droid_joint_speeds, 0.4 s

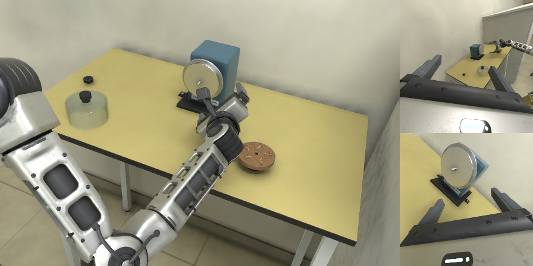R joints -26 32 49 104 95 -42 81, 395 -540 955, 98 4 -19, 17 -67 72, 110. L joints 32 31 27 132 -74 87 -34, 347 189 1220, 40 -91 -7, -84 -33 -43, 110. Torso joints 405. Camera -350 -518 1436, 79 3 -61, 9 -99 7

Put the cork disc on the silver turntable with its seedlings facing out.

[-0.29, 0.15, 0.12, 0.14, -0.52, 0.01, 1.24, 0.00, 0.00, 0.00, 0.00, 0.00, 0.00, 0.00, 0.00, 0.00, 0.000]
